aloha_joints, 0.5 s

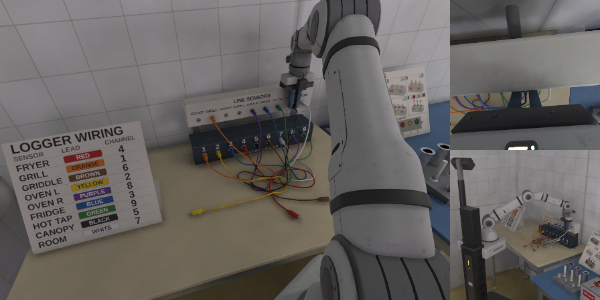R joints 46 53 58 2 66 -23, 560 -508 174, 6 -2 -100, -41 -91 -1, 13. Torso joints 561. Base. Camera 70 199 568, 65 -49 -58, -63 -78 -5
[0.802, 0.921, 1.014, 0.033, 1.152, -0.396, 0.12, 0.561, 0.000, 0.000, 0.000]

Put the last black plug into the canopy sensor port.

[0.796, 0.963, 0.935, 0.034, 1.184, -0.389, 0.00, 0.561, 0.000, 0.000, 0.000]
